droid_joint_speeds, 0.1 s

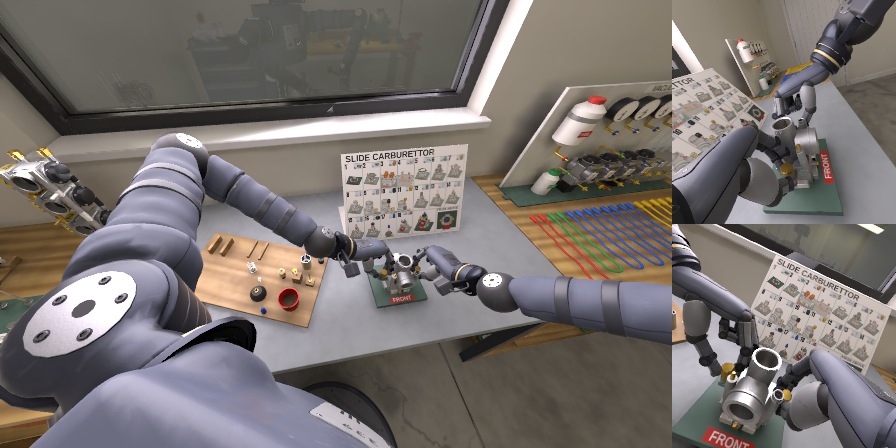R joints 98 22 -136 104 -13 -21 137, 509 28 84, 0 36 -93, 76 60 24, 5, tips 14 36 123, 23 50 123, 5 62 127, -10 41 57, -21 41 51. L joints 87 55 -127 122 -8 -25 113, 452 103 83, 6 -40 -91, -87 43 -24, 11, tips 16 -35 124, 24 -61 126, 6 -60 126, -10 -41 57, -22 -41 51. Torso joints 724. Base. Head 32 48. Camera 117 43 634, 56 36 -74, 54 -84 0

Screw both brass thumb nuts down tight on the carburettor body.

[-0.23, 0.22, 0.30, -0.28, -0.47, 0.68, -0.16, 0.93, -0.009, -0.020, 0.000, 0.002, 0.010, -0.001, 0.001, 0.013, 0.001, 0.000, 0.000, 0.000, 0.000, 0.000, 0.000, -0.22, -0.06, 0.17, 0.18, 0.02, -0.72, 0.13, 0.87, 0.000, 0.012, 0.001, 0.001, -0.012, 0.001, 0.000, -0.022, 0.001, 0.000, 0.000, 0.000, 0.000, 0.000, 0.000, -0.001, 0.000, 0.000, 0.00, 0.00, 0.00]
